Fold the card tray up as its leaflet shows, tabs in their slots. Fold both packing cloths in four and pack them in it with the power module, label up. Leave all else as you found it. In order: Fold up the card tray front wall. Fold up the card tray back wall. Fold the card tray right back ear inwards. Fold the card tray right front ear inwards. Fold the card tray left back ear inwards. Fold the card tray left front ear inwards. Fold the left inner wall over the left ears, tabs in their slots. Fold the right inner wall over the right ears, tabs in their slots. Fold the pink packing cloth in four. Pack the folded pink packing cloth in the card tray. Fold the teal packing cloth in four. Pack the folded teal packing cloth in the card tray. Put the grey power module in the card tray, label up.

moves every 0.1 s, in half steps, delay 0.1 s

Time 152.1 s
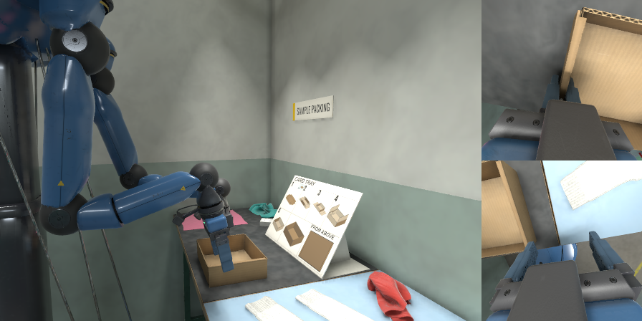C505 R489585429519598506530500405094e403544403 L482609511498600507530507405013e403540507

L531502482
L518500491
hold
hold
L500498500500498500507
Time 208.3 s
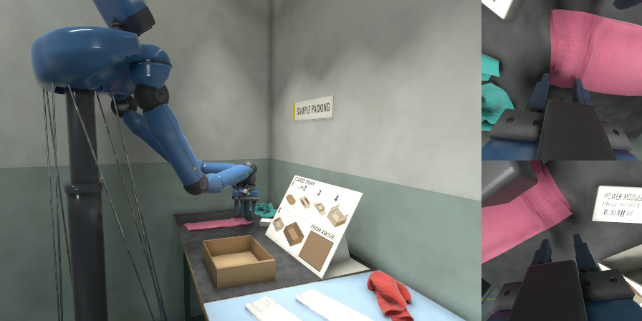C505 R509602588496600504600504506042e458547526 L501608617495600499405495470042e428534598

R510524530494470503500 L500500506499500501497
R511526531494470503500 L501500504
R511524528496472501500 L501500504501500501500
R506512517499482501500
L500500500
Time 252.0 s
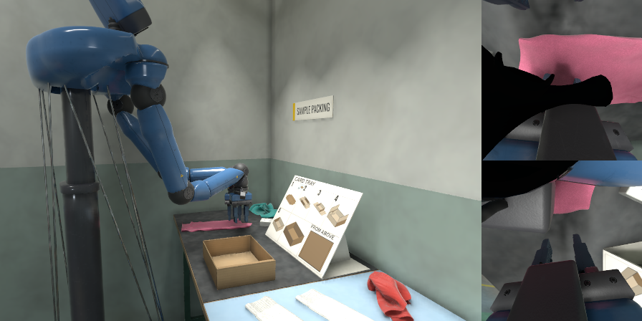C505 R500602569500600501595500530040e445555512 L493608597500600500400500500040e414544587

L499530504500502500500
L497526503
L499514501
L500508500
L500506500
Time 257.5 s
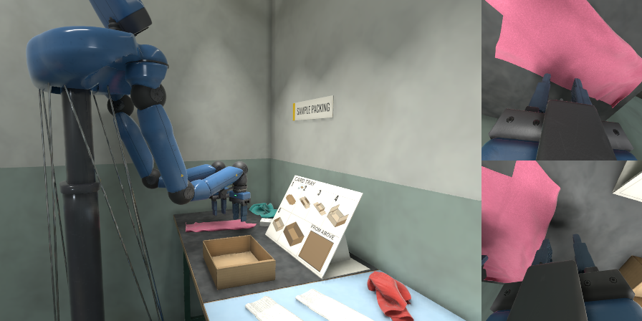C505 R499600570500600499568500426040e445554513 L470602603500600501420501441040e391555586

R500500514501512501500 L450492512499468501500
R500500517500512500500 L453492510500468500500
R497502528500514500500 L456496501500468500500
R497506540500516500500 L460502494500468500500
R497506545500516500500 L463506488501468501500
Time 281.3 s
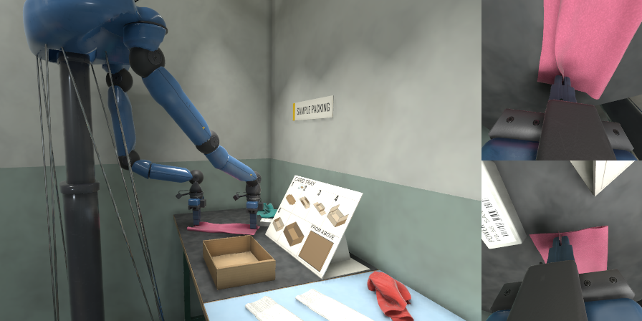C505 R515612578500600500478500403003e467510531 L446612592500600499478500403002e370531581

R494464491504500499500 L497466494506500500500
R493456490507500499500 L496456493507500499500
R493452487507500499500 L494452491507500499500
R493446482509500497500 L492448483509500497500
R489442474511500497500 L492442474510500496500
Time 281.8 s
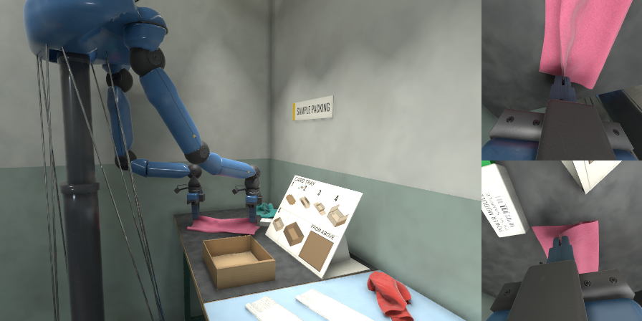C505 R514602575502600506478506403003e455521519 L445602591502600505478505403003e364531580

R487440470511500497500 L489440472511500497500
R489438469511500497500 L489438472513500496500
R490438470513500499500 L490440470511500494500
R490440470511500497500 L490440470510500496500
R489440472511500497500 L489438472511500497500
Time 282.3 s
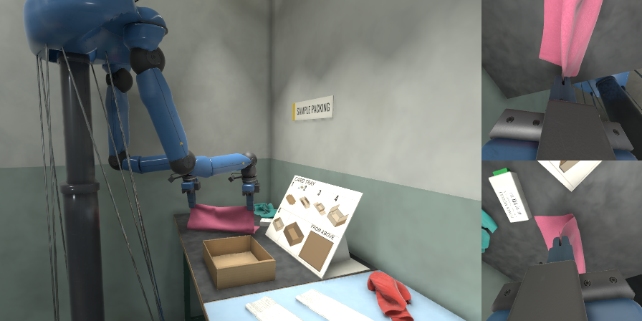C505 R511584567504598517478518404003e444527507 L442585582507598516478517404003e359531581

R489440472511500497500 L489440472513500496500
R492444474510500499500 L492446474510502493500
R494448480510500499500 L494450480507502493500
R494452483510500499500 L494452483506502492500
R494452483507498499500 L494452483507504490500
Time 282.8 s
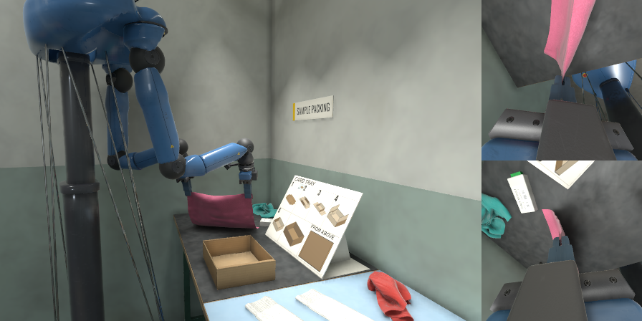C505 R508569560507596527478528407003e439529501 L440569576513596525479527406003e357531582

R494454483507498499500 L494452483509502492500
R494454483510500499500 L494452483507502493500
R494452483510500499500 L494454483507502490500
R494454483507500499500 L494456483507502490500
R494474486 L494474486
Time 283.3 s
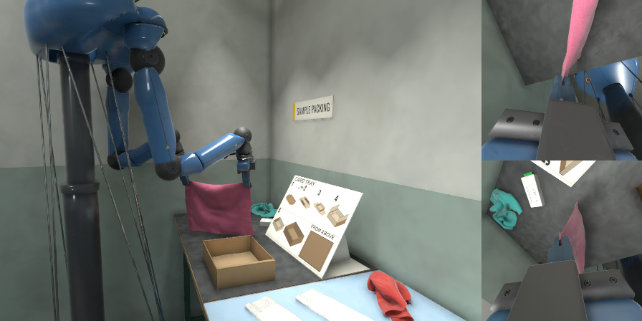C505 R507556555508593535480536409003e437530498 L438556571522592531480536409003e357531583

R497496489 L499494490500500500500
R499506493 L500506492497500503500
R500508494497500500500 L500508492499500504500
R500514497 L500514497499498504500
R499520501496500501500 L500520503496498504500
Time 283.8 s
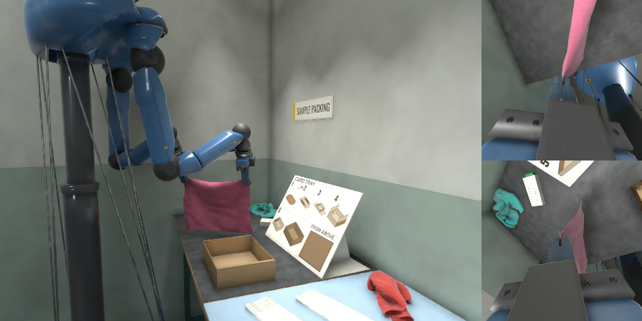C505 R506555553508593535479536409003e436530497 L437555568521592531479536409003e358531583

R501520510496500501500 L501520510496498504500
R506516520494500500500 L503518517496500504500
R506514523493500501500 L506516523494500506500
R504516524493500501500 L505516525494498506500
R508520531491500503500 L507520533493498507500
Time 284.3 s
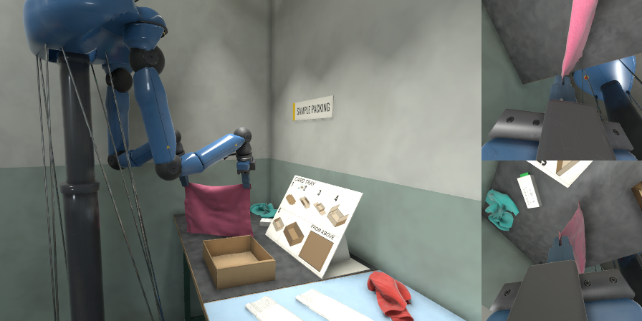C505 R507560557507595529479530407003e439529500 L438560572516595527479530407003e358531582

R510526541489500503500 L508526542490498510500
R511536548486500503500 L511534548487498513500
R512544552483500503500 L511544551487498515500
R511546551483500503500 L511546551486498511500
R510544547484500504500 L511544545483498506500
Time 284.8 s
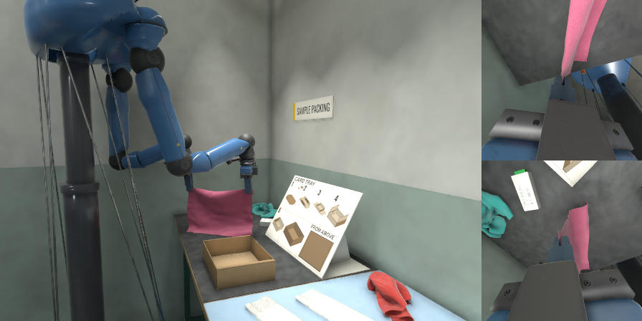C505 R510570569504599516478517404003e448525511 L441570585504599516478517404003e361531580

R508542542484500504500 L508544542482500504500
R508542542483500503500 L508542542484500504500
R507540538487500501500 L508540540489500503500
R508538534493500501500 L508540534
R510538533496500501500 L508538531497500500500
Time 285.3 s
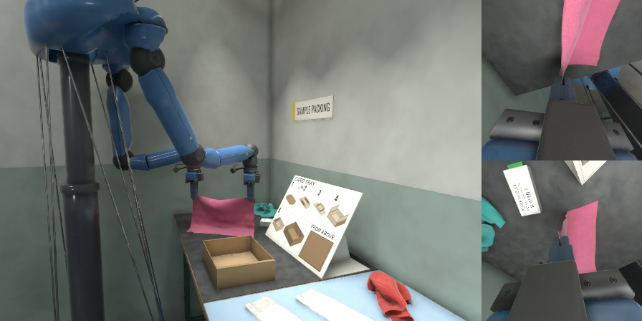C505 R512581580501600503478503402003e455520522 L443581596500600502478502402003e365531580

R508536531 L507534530497500500500
R504522518 L503522520497500500500
R500506506500500500500
hold
hold
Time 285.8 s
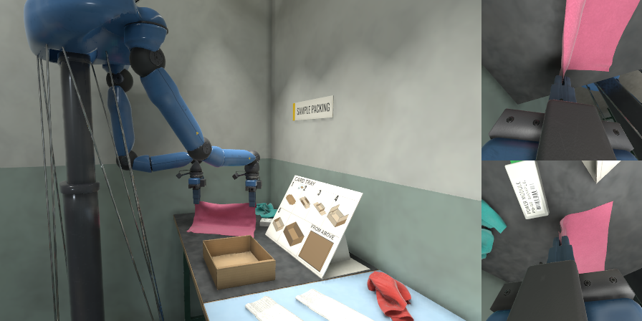C505 R514589586500600500478500402003e460515529 L445589602500600500478500403003e367531581

hold
L500500500
hold
hold
hold
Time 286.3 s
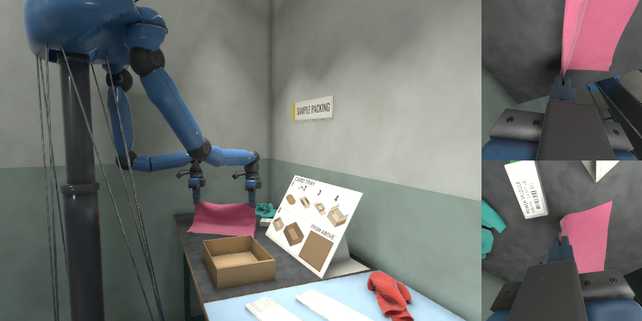C505 R514589586500600500478500402003e460515529 L445589602500600500478500403003e367531581

hold
R500504494 L500506494
R500512489 L500512489
R497516486 L499514484
R499514484 L497514483
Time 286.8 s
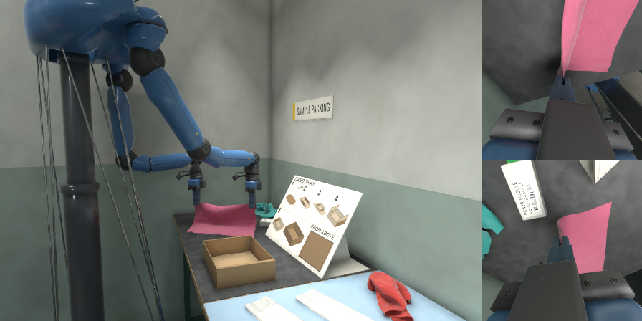C505 R514590584500600500478500402003e460515528 L445590600500600500478500403003e367531581

R497516477 L497516477
R496518470 L496520470
R496520465 L495520466
R497520466 L497520466
R496524467501500499500 L496522467501500499500
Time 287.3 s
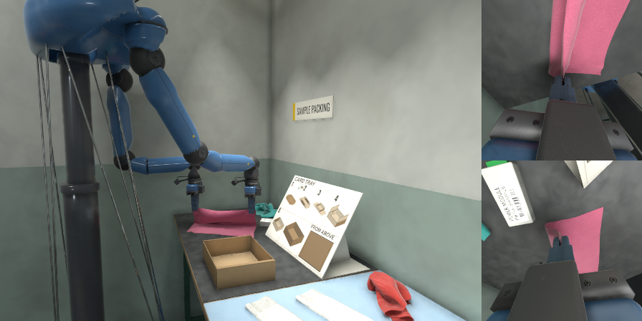C505 R513595577500600500478500402003e457518523 L444596593500600500478500403003e365531580

R497524469506500497500 L496524467506500497500
R496526467509500497500 L495526469509500497500
R495526469510500499500 L496526470510500499500
R495526472510500499500 L497528472510500499500
R497528477513500496500 L499528476511500497500
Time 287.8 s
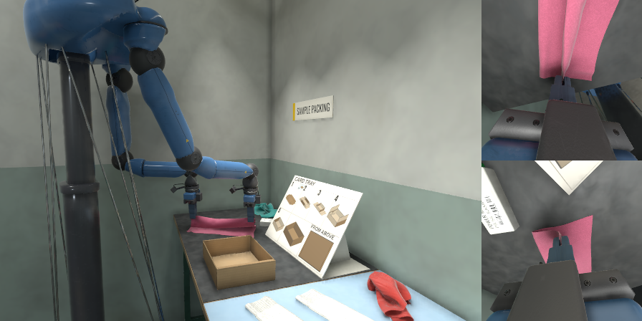C505 R512603568502600507478508403003e452523515 L443603584502600507478508403003e363531580

R497532477513500496500 L497530477513500496500
R499530479511500497500 L497528480511500497500
R499516487507502499500 L499516487507500499500
R499504496
R500500500501500499500
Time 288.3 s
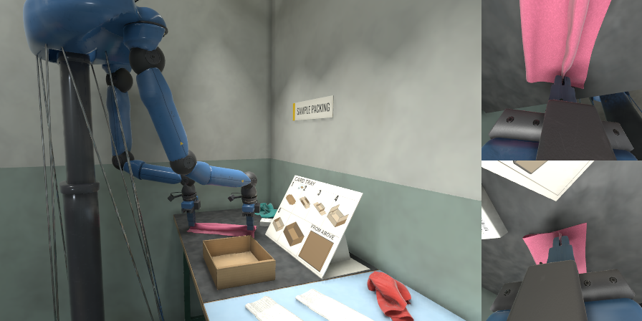C505 R511609563504599516478517404003e448526509 L443609579504599517478517404003e364531580

L499500501
hold
R500498500
hold
R500500500496500501500 L501502501497500500500
R500506503490500504500 L501506504490500501500
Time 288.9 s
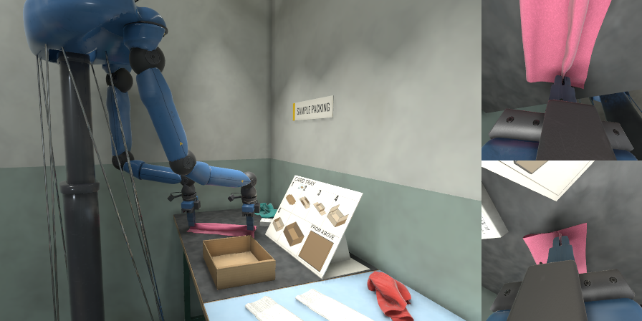C505 R511609563504599516478517404003e448526509 L442609579504599516478517404003e364531580

R501506504489500503510 L500506506487500504510
R500504497493500501508 L500504500491500503508
R499500493497500500519 L499500493497500500519
R496498490 L496500490
R496498490500500500528 L496498490501500499522
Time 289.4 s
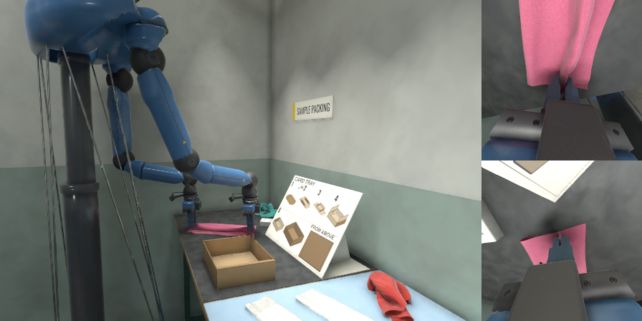C505 R511610563503599510478510403011e450525511 L442611579502600509478510403011e364531580

R499500490 L499498490
R499500490500500500518 L500500492500500500522
R497500491 L499500493
R497500491500500500511 L497500491500500500511
R497500491 L497500491
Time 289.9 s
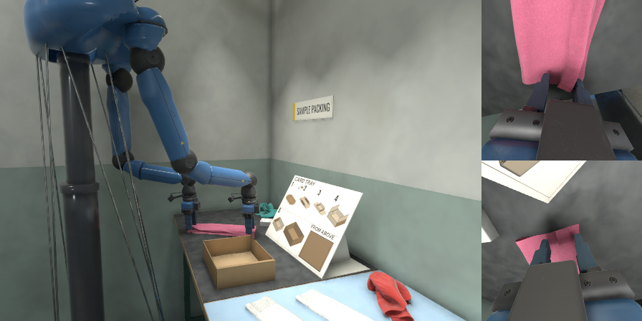C505 R510610560503599510478510403051e448526509 L442610577503599510478510403050e364531580

R499500493 L497500491
hold
hold
hold
R500504503 L503500492
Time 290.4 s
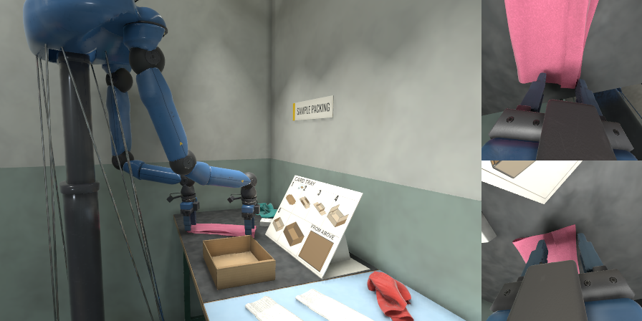C505 R510610559503599510478511403055e448526508 L441611575503599510478510403055e363531580

R500508503 L503504486
R501510504 L503508492
R501510507 L501512501
R501508507 L501510507
R501504507 L503504511
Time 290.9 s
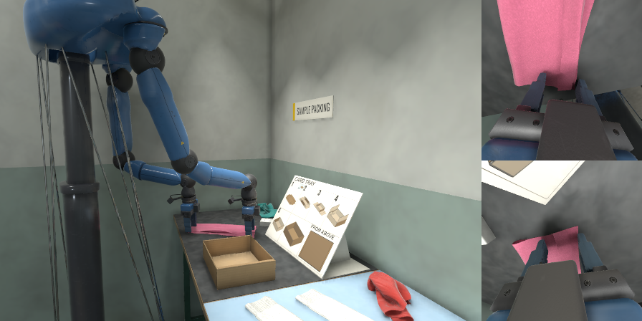C505 R510613560503599510478510403055e450525510 L442613574503599510478510403055e365531580

R501500510 L503500514
R501498510 L503498514
R503498509 L503498514
R503500509 L503500514
R500500508 L504500513
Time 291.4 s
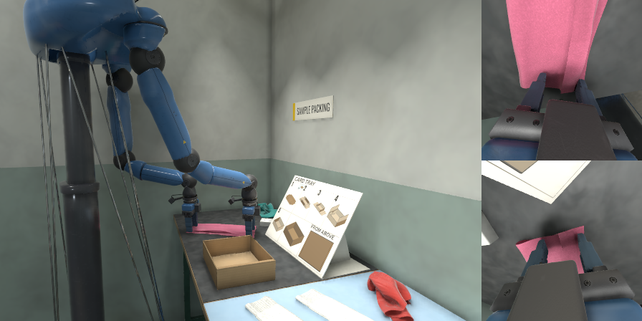C505 R511613563503599510478511403055e451524511 L443613577503599510478510403055e365531580

R500500508 L503500511
L501500507
L500500503
hold
hold
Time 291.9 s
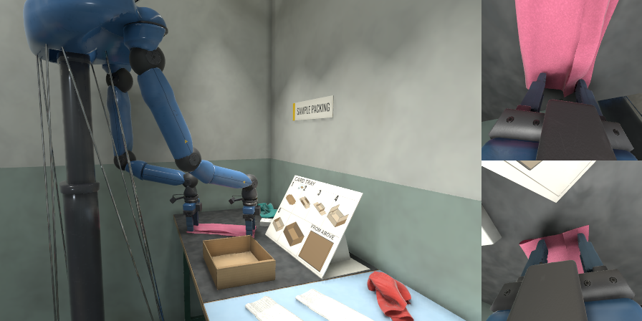C505 R511613564503599510478510403055e452524513 L444613580503599510478510403055e366531580

R500498497494500503500 L499498496494500503500
R500496497489500503500 L499496493489500503500
R500494497486500503500 L500494492486500503500
R499494496486500503500 L497496491486500503500
R497498491486500503500 L497498491486500503500
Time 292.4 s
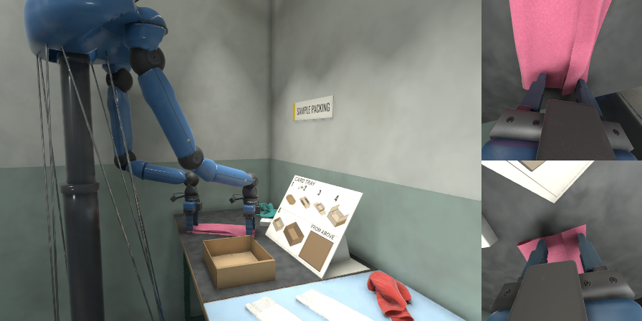C505 R511612564501600502477502403055e454522515 L443612578501600502478502402055e366531580

R494502483484500504500 L496500490484500504500
R494502480482500504500 L497502489482500504500
R497500483482500504500 L499502490483500503500
R499500490 L499500496491500503500
hold
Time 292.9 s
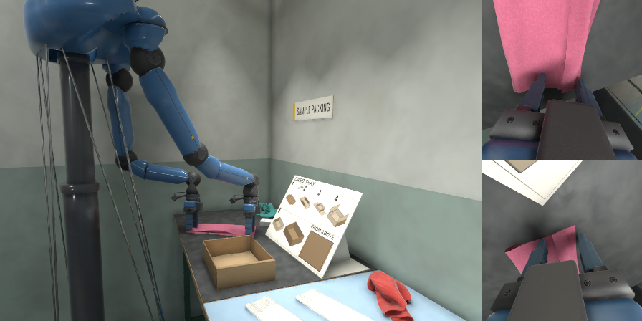C505 R511612560497599487478486403055e458519520 L443612576498599487478487403055e367531580

L500500500499500501500
hold
hold
R499500493 L497500491
R496500487 L496500484
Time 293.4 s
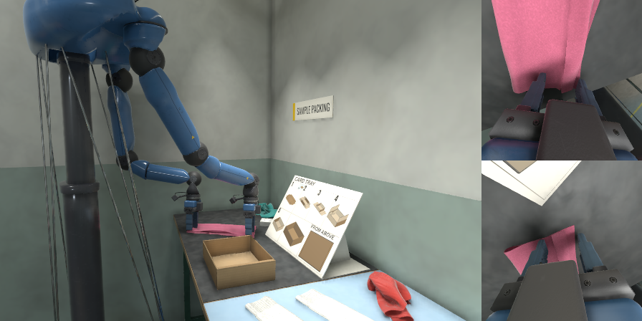C505 R510612559497599487478486403055e458519520 L443612576497599486478486403055e368531580

R496500484 L494500480
R499500484 L494500480
R496500484 L496500482
R496500484 L496500482
R496500484 L496500482
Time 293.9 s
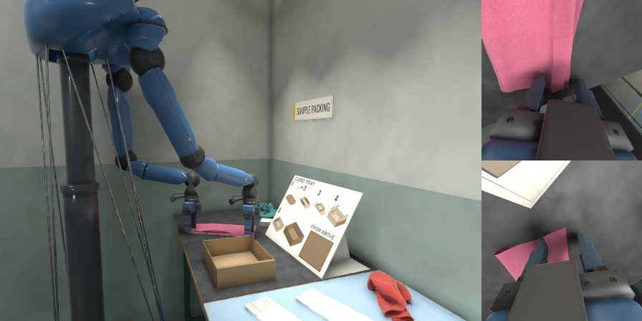C505 R509613555497599487478486403055e455522517 L441613570497599486478486403055e367531580

R496500484 L496500482
R496500484 L496498482
R499498487 L497498483
R497500491 L499500490
hold
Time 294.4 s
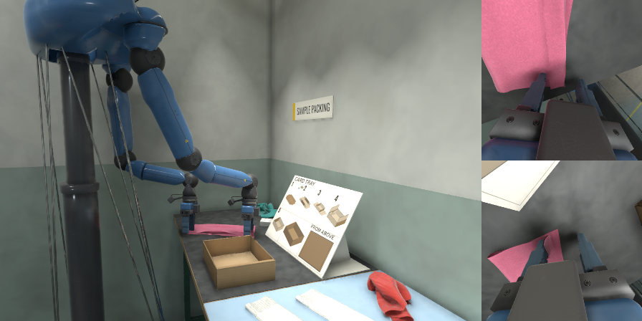C505 R508613551497599487478486403055e452523513 L440613566497599486478486403055e366531580

R500500500 L500500500
hold
hold
R497500491
R496500484
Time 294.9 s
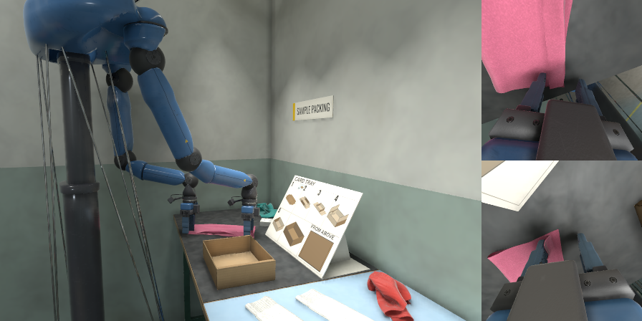C505 R508613551497599487478486403055e452524513 L440613566497599486478486403055e366531580

R494500480
R494498480
R494500480
R499500482
R497500480
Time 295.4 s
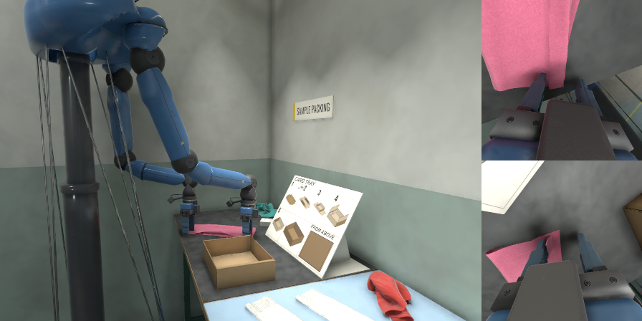C505 R507613545497599487478486403055e449526509 L440613566497599486478486403055e366531580

R496500482
R494500483
R494500483
R496500487
hold
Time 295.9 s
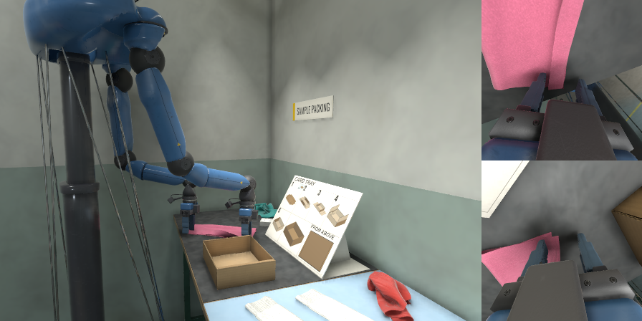C505 R506613541497599487478486403055e446527506 L440613566497599486478486403055e366531580

hold
hold
hold
R500486500507492499500 L503486506509508497500
R500472503514484497500 L506474511514516494500
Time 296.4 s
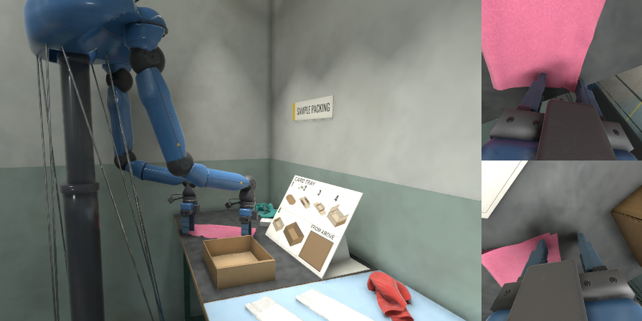C505 R506612541498599487479487403055e446527506 L440612566497599487477487404055e366531580

R497468503517482497500 L506470511517518494500
R497470503517480497500 L506472514517518494500
R491480503510474499500 L514480520510526496500
R482488504503468500500 L522488526503532500503
R477492506500466500500 L528490528500534500500
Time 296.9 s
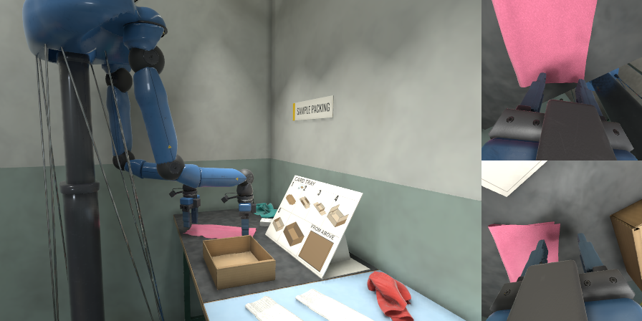C505 R504605541500600500503500400055e438530499 L444605571500600500454500411055e366531580

R479492507500464500503 L529490530500536500500
R479490507500464500500 L527492530501536501500
R477490506500466500500 L527490527500534500500
R477490503500466500500 L527490527500534500500
R477490503500466500500 L527490527500536500500
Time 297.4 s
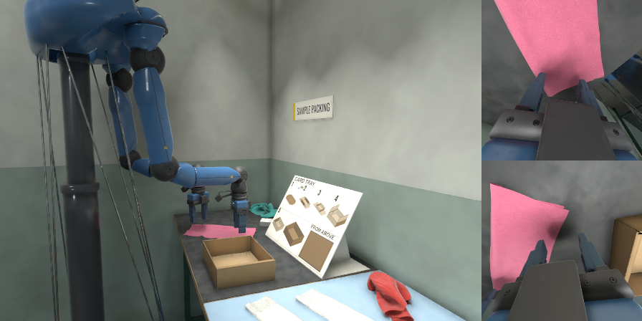C505 R498603543501600500533500406058e434530498 L451603578500600499429499429058e372531580

R477490506500464500500 L527490527500536500500
R479490507500464500500 L528490528501534499500
R479492504499466501500 L527490530501534499503
R477492506499466501500 L528492526500534500500
R474500514500466500500 L531500512500534500500
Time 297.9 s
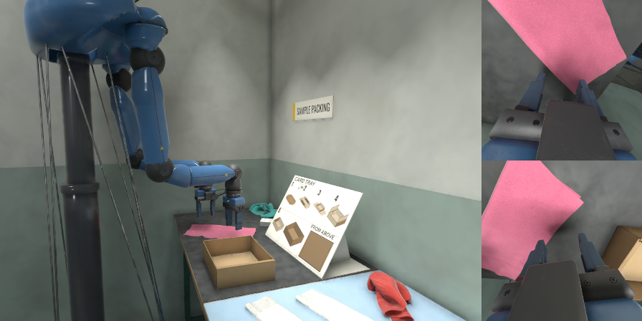C505 R491600545500600500566500425058e429531495 L460600587500600499408499460058e381529581

R473508521500468500500 L534506497500532500500
R472512522500470500500 L534510492500532500503
R470510524501470501500 L535510490501532499500
R470510524501468501500 L535510490501530499500
R470510524500468500500 L534510492500530500500
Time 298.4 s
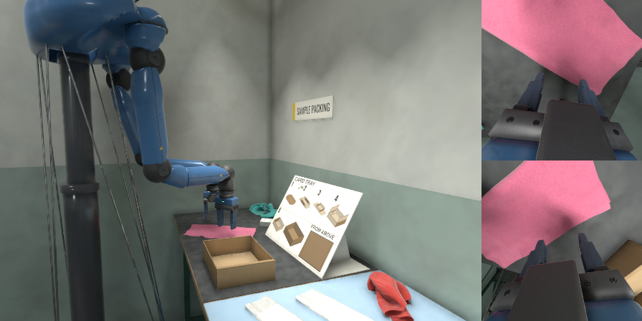C505 R484602550500600500584500445058e428531495 L468603585500600500401500487061e389527582

R470512524500470500500 L534510492500532500500
R472512525500470500500 L535510490500532500500
R472510525500468500500 L535510490500530500500
R473508521501470501500 L533508493499528499500
R484506513501482501500 L518504496499518499500
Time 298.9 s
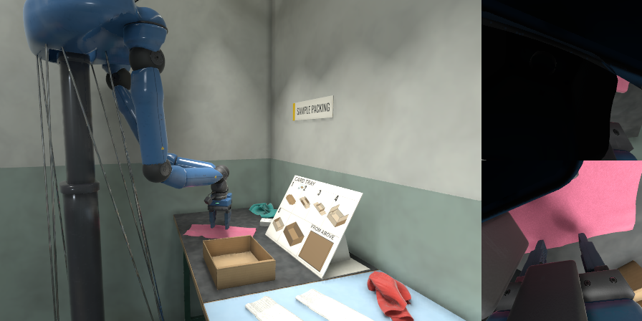C505 R476606557500600500597500476058e428531495 L479606583500600500402500520061e403522581

L506500500500506500500
L500500500
R499498499
R499500499 L499500499
R499510501 L500510497
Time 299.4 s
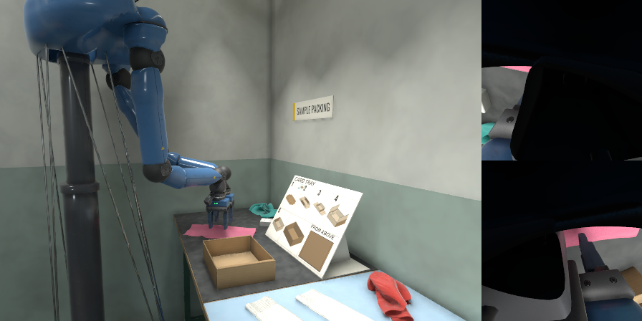C505 R475606558500600500598500478058e428531495 L480606583500600500403500522061e404521581

R500522503 L499520496
R500526503 L499524496
R499524501 L499524496
R499518501 L497520497
R499514501 L499514499
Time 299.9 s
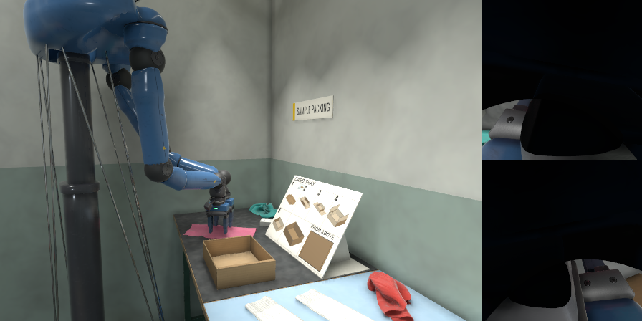C505 R475612558500600500598500478058e429531497 L479612582499600500402499522061e407520581

R500512500 L500512500500500500497
R500512500 L500510500
L500506500
hold
hold
L499502499500500500497
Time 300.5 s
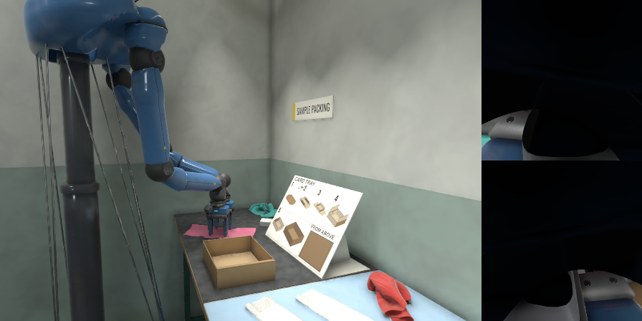C505 R475614559500600500597500478058e429531498 L479614582500600500402500522058e409519581

hold
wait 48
R500502500500500500497 L500502500500500500495
hold
hold
hold
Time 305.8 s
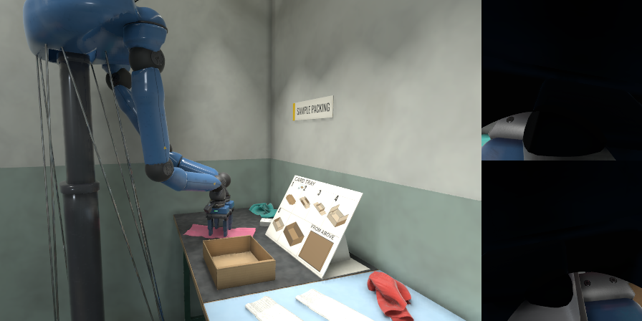C505 R475614559500600500598500478055e429531498 L479614582500600500402500522053e409519581

hold
hold
R500502500500500500495 L499502501500500500495
hold
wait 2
R500502500500500500495 L499502499500500500495
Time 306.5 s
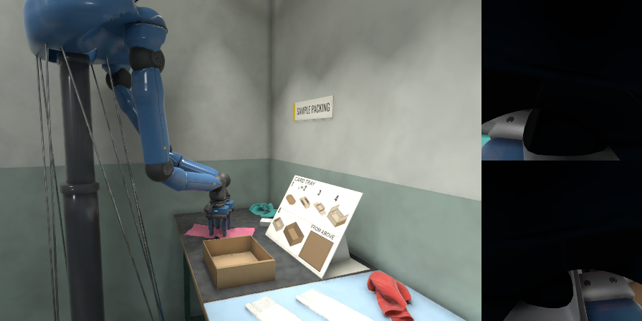C505 R475614559500600500598500478050e429531498 L479614582500600500402500522045e408519581

hold
hold
L499502501
R500502500500500500495 L499502501501500501495
hold
hold
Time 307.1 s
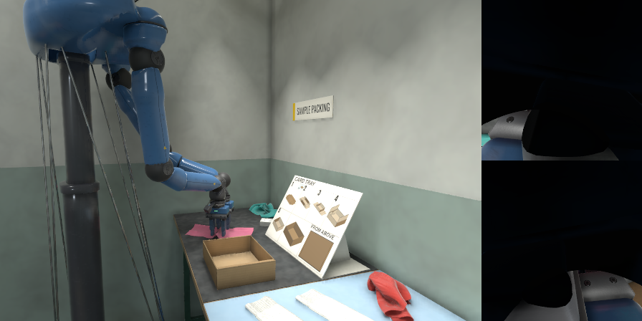C505 R475614559500600500598500478041e429531498 L479614582500600500402500522035e408519581

hold
R500502500500500500495 L499502499500500500496
hold
hold
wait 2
R500502500500500500495 L499502501500500500496
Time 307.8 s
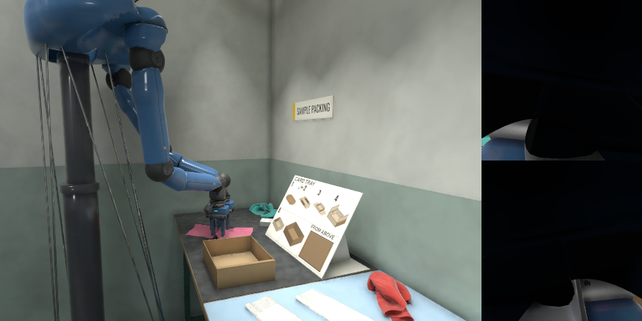C505 R475614559500600500598500478036e429531498 L479614582500600500402500522031e408519581

hold
hold
hold
R500502500500500500495 L500502500499500501496
hold
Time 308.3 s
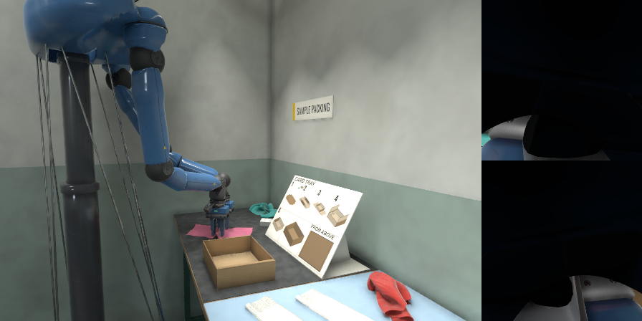C505 R475614559500600500598500478026e429531498 L479614582500600500402500522023e409519581

hold
hold
R500502500500500500496 L499502501500500500496
hold
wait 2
R500500500500500500495 L497502500501500501496
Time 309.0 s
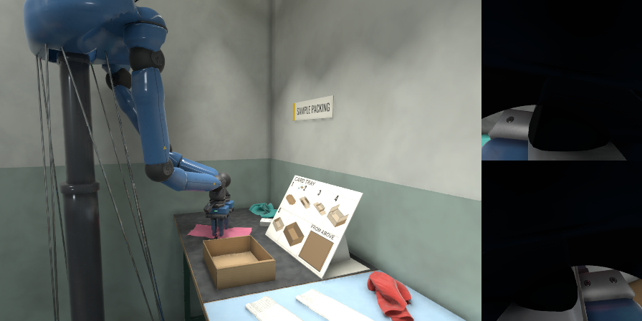C505 R475614559500600500598500478022e429531498 L480614582500600499402500522020e408519581

hold
hold
L500502500500500500500
R500502500500500500495 L500502500500500500496
hold
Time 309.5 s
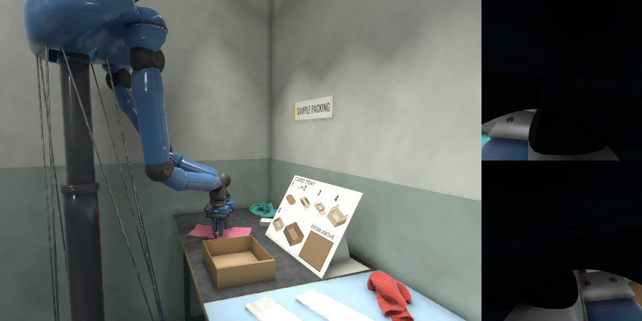C505 R475614559500600500598500478013e429531498 L480614582500600500402500522012e409519581

hold
hold
R500502500500500500496 L497502500500500500497
L497502500500500500497
L499502501500500500497
hold
